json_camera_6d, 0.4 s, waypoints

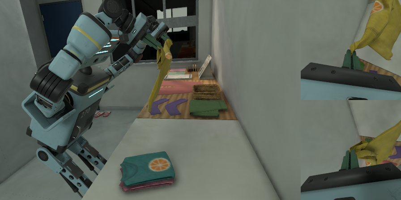R 26 -213 732, 79 44 43, -62 58 53, 3. L 116 -353 1131, 61 71 -36, -69 70 22, 4. Base. Camera 556, -7 -95 -31
{"right": {"position": [0.026, -0.213, 0.732], "rotation": [0.018, 0.686, -0.727, -0.617, 0.580, 0.532], "gripper": 0.003}, "left": {"position": [0.116, -0.353, 1.131], "rotation": [-0.403, -0.114, -0.908, -0.685, 0.695, 0.217], "gripper": 0.004}, "base": [0.000, 0.000, 0.000]}

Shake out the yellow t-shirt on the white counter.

{"right": {"position": [0.014, -0.186, 0.744], "rotation": [0.017, 0.684, -0.729, -0.609, 0.585, 0.536], "gripper": 0.003}, "left": {"position": [0.105, -0.325, 1.144], "rotation": [-0.401, -0.113, -0.909, -0.679, 0.703, 0.212], "gripper": 0.001}, "base": [0.000, 0.000, 0.000]}
